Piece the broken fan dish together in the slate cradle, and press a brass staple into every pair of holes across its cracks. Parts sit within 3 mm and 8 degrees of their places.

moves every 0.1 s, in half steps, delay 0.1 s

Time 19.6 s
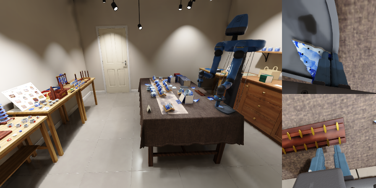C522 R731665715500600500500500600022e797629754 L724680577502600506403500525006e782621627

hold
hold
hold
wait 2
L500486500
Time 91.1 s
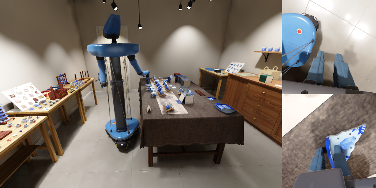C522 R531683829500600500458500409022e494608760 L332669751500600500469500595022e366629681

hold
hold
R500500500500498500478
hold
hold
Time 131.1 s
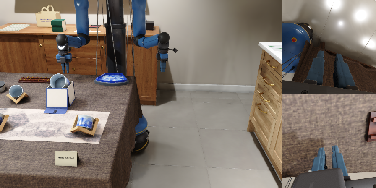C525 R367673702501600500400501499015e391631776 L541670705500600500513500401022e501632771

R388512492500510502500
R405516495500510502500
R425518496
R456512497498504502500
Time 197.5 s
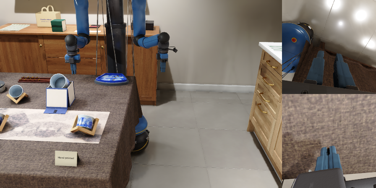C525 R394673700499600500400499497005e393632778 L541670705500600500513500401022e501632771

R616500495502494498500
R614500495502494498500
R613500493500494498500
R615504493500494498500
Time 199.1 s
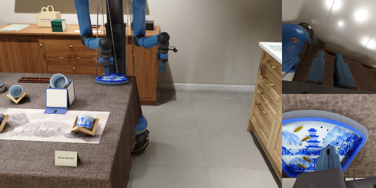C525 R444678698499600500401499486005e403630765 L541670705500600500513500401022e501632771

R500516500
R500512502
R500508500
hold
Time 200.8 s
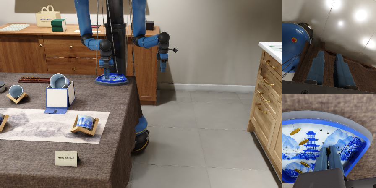C525 R444681698500600500401500485008e402630765 L541670705500600500513500401022e501632771

R500488500500500500492
R500490500
hold
hold
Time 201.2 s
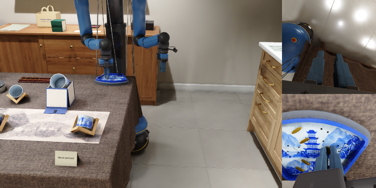C525 R444679698500600500401500485000e403630765 L541670705500600500513500401022e501632771

hold
R500504500
R500508500
R498516500
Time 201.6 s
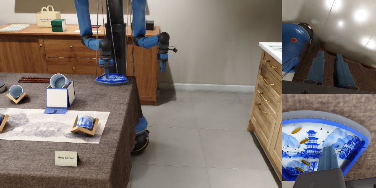C525 R444680698500600500401500485000e403630765 L541670705500600500513500401022e501632771

R498522502
R498524502
R498532502
hold
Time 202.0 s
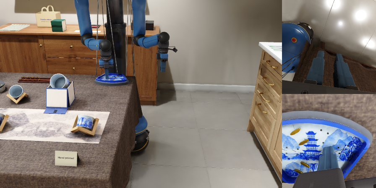C525 R444681698500600499401500485000e402630765 L541670706500600500513500401022e501631771

R498532502
hold
hold
R498522502
R498512502
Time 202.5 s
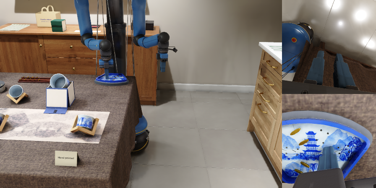C525 R444681698500600499401500485000e403630765 L541670706500600500513500401022e501632772

R498498502
R500482502
R500462500
R494456501500500498515
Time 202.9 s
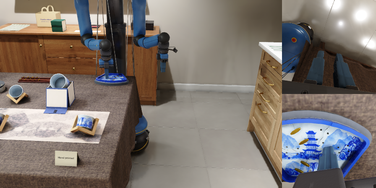C525 R444678698500600500401500485000e403630765 L541670705500600500513500401022e501632771

R469470501500502500500
R442488497
R413498495500504500500
R394500495500506500500
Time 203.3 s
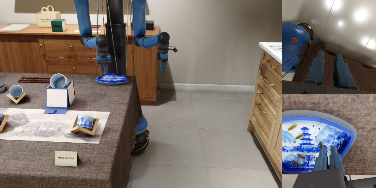C525 R435673697500600500401500486015e399630768 L541670706500600500513500401022e501632771

R387500497500506500500
R386500495500506500500
R386500495500506502500
R384500495500506502500
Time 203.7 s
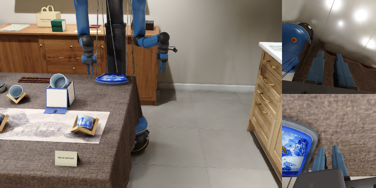C525 R410673696501600500400501491015e394631773 L541670706500600500513500401022e501632771

R384500493500506502500
R384500495500506502500
R386500495498506502500
R386500493498506502500
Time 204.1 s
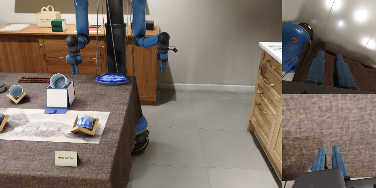C525 R385673696501600500400501496015e392631773 L541670705500600500513500401022e501632771

R384500493500506502500
R384500493500506502500
R384498493500506502500
R384500493500508502500
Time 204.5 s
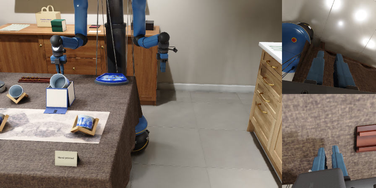C525 R360673694501600500400501500015e387630766 L541670705500600500513500401022e501632771

R384506493500508502500
R388512494500506502500
R405516495500504502500
R427518496498504502500
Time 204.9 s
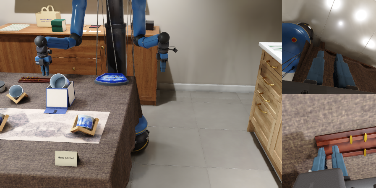C525 R335675694501600500400501506015e378627758 L541670705500600500513500401022e501632771

R458512497
hold
hold
hold
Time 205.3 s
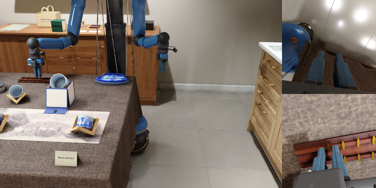C525 R328677693500600500400500507015e375627757 L541670705500600500513500401022e501632771

R500500500
hold
hold
R500510500
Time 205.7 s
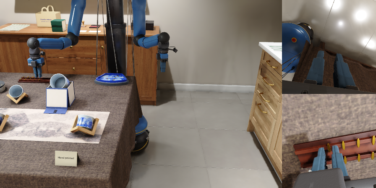C525 R328677693500600500400500507015e375627757 L541670705500600500513500401022e501632771

R500522502500502500500
R500522502
R500516500
R500508500
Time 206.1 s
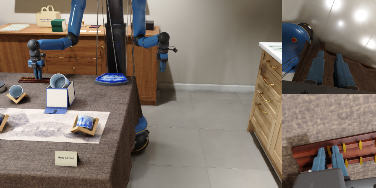C525 R328681693500600500400500508015e376627757 L541670705500600500513500401022e501632771

hold
hold
R500500500500500500485
hold
hold
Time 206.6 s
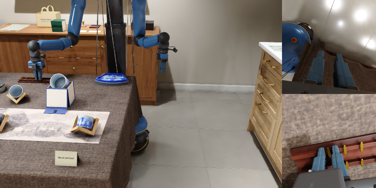C525 R328682693500600500400500508010e376627757 L541670705500600500513500401022e501632771

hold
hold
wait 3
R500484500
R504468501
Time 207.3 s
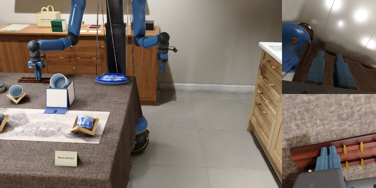C525 R328681693500600500400500508005e375627757 L541670705500600500513500401022e501632771

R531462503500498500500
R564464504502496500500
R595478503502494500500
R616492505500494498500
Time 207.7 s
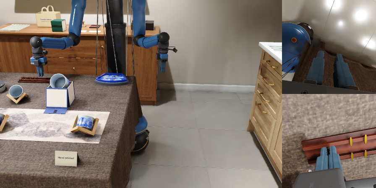C525 R337673694499600500400499506006e381629761 L541670705500600500513500401022e501632771

R624500505500492498500
R624502505500492498500
R624502505500494498500
R624500505500494498500
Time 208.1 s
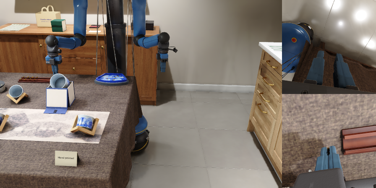C525 R361673694499600500400499501005e388631768 L541670705500600500513500401022e501632771

R624500505500492498500
R624500505500492498500
R624502505502492498500
R624500505502492498500
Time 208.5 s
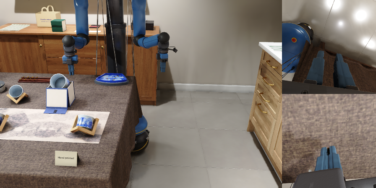C525 R391673696499600500400499495005e393631774 L541670705500600500513500401022e501632771

R624500505500494498500
R624500505500494498500
R624504505500492498500
R622508504500492498500
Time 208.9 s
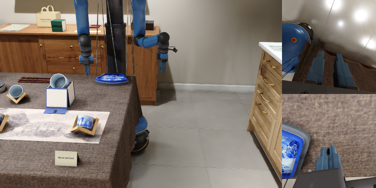C525 R415673697499600500400499490005e395631772 L541670705500600500513500401022e501632771

R605512503500494498500
R580514503
R545508500502498498500
R514502499
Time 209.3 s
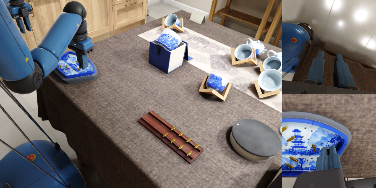C541 R443637450501600500582500443005e423592373 L362631514500600500558500582022e347593438

R500500500500500500500
hold
hold
hold
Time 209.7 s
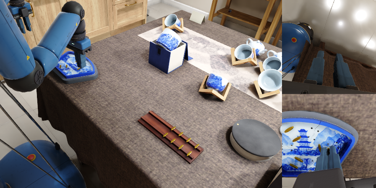C541 R442637451500600500583500444005e423591374 L362631514500600500558500582022e347593438

R501508503500498500500
R501514503
R500516500
R501516498
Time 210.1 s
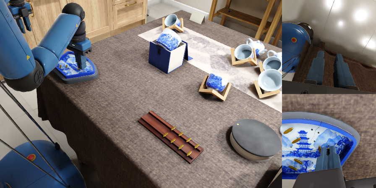C541 R442639451500600500583500444005e423591374 L362631514500600500558500582022e347593438

R500514500
R500510500
hold
hold
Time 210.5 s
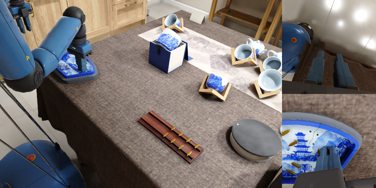C541 R442642451500600500583500444005e423591374 L362631514500600500558500582022e347593438

hold
hold
hold
R500500500500500500510
R500500500500500500504
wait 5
R500492500
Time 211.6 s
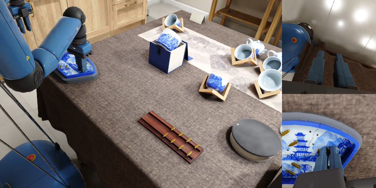C541 R442642451500600500583500444008e423591374 L362631514500600500558500582022e347593438

R500486500500500500492
R500490500
hold
R498502499
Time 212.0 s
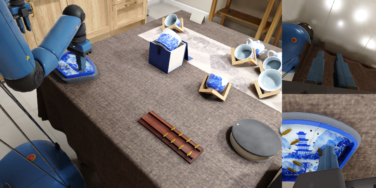C541 R442640451500600500583500444000e423591374 L362631514500600500558500582022e347593438

R498508499
R500516500
R500522500
R500524500
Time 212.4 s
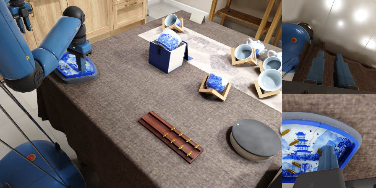C541 R442642451500600500583500444000e423591374 L362631514500600500558500582022e347593438

R501530498
R501532498
hold
hold
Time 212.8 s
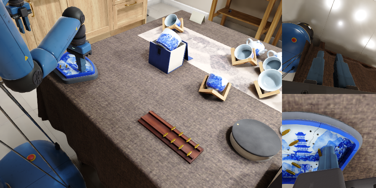C541 R442642451500600501583500444000e423591374 L361631513500600500558499582022e347593438

hold
R501522498
R500512500
R499498502
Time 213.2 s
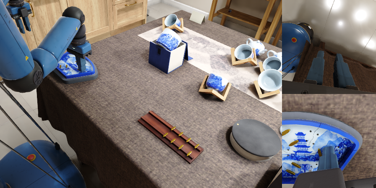C541 R442642451500600500583500444000e423592374 L361631513500600500558500582022e347593438

R499480504
R497462508
R497456505
R496468502
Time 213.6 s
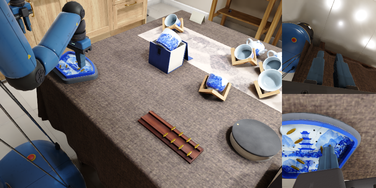C541 R442637452500600500583500445000e423591375 L362631514500600500558500582022e347593438

R502480497500500500515
R522492479500502500500
R544500458
R564504435500504500500
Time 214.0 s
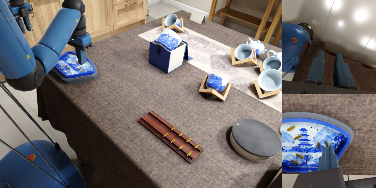C541 R444633449500600500583500444000e424591375 L362631514500600500558500582022e347593438

R579504421500506500500
R583504416500506500500
R584504417500506500500
R584502417498508499500
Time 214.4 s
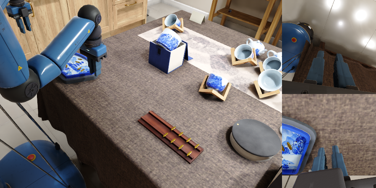C541 R461634432499600501580501441015e423593365 L362631514500600500558500582022e347593438

R584502417498508499500
R585500416498506499500
R585500416499506497500
R585500416499506497500
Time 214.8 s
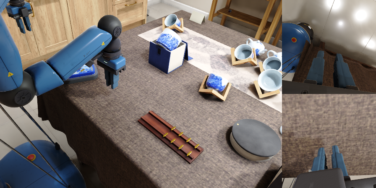C541 R480634414499600500577501436015e422593361 L362631514500600500558500582022e347593438

R585500416498506499500
R585500416498506499500
R585500416498506499500
R587500417498506499500
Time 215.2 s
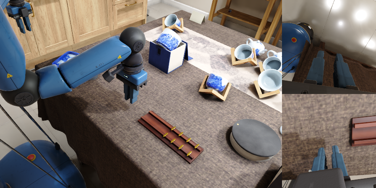C541 R498634395499600501574501433015e427593361 L362631514500600500558500582022e347593438

R587500417498508499500
R585504416498508499500
R584512417498506499500
R572518431498504499500
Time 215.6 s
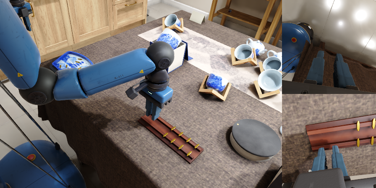C541 R519636374499600501570501429015e441590361 L362631514500600500558500582022e347593438

R555518446498504499500
R531510470
R511502491
hold
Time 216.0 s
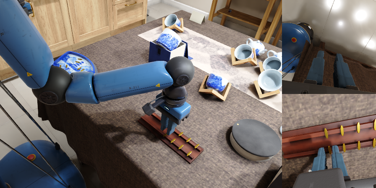C541 R526638366499600500569501427015e447588360 L362631514500600500558500582022e347593438

hold
hold
hold
R500512500
